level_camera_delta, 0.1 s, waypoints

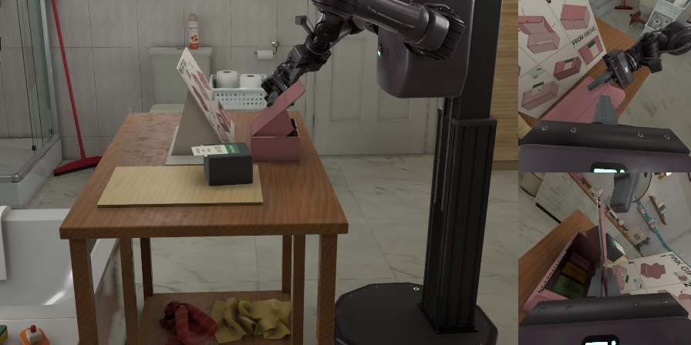R 39 435 1916, -22 22 -95, -64 -77 -3, 7. L 102 345 1888, -40 74 53, 80 0 61, 0. Base. Camera 1356, 0 32 95, 100 0 0

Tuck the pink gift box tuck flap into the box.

R500501500499500500493 L521528498 B500500500
